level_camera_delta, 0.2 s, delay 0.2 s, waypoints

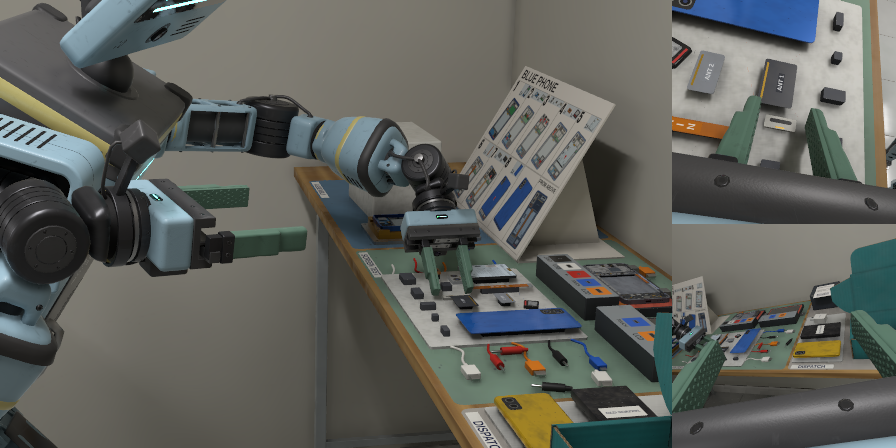R -63 288 997, 87 7 50, 49 8 -87, 110. L 181 559 1585, 14 65 -74, -98 1 -18, 40. Base. Camera 585, 0 28 96, 100 -1 0

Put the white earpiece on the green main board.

R500500500 L499505500499500500500 B500500500
